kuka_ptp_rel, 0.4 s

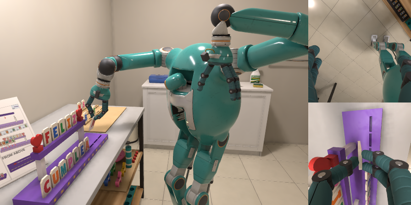R joints 87 36 -66 85 67 -100 -74, 543 -103 158, 22 -22 -95, -71 63 -31, 2, tips 0 -9 145, 12 10 146, -12 10 146. L joints 112 112 -78 131 -60 98 -45, 272 354 325, 0 0 -100, 0 -100 0, 126, tips 0 75 145, 12 -74 147, -12 -74 147. Torso joints 481. Base. Camera 849 827 488, -54 -79 -27, -83 56 0

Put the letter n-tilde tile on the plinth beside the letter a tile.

R: PTP_REL {A1 -1.28, A2 -7.70, A3 -2.66, A4 -10.57, A5 -3.88, A6 5.07, A7 -1.82}
R: GRIP(0.0)
